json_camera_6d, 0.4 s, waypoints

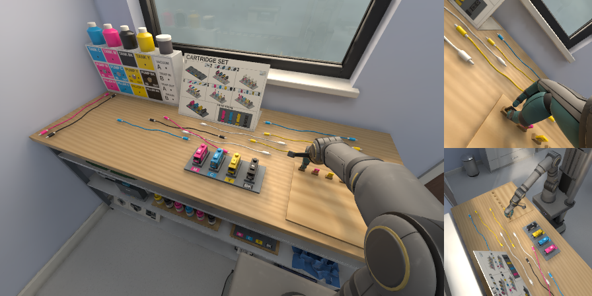R 307 62 652, 0 70 72, 43 -65 63, 4, tips 13 28 104, 13 51 105, 5 37 62. Base. Camera 553, 0 -70 -72
{"arm": {"position": [0.307, 0.062, 0.652], "rotation": [-0.901, -0.310, 0.304, 0.434, -0.647, 0.627], "gripper": 0.004, "thumb": [0.013, 0.028, 0.104], "index": [0.013, 0.051, 0.105], "middle": [0.005, 0.037, 0.062]}, "base": [0.000, 0.000, 0.000]}

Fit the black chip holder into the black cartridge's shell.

{"arm": {"position": [0.307, 0.062, 0.652], "rotation": [-0.901, -0.310, 0.304, 0.434, -0.647, 0.627], "gripper": 0.000, "thumb": [0.013, 0.036, 0.105], "index": [0.013, 0.045, 0.105], "middle": [0.005, 0.037, 0.061]}, "base": [0.000, 0.000, 0.000]}
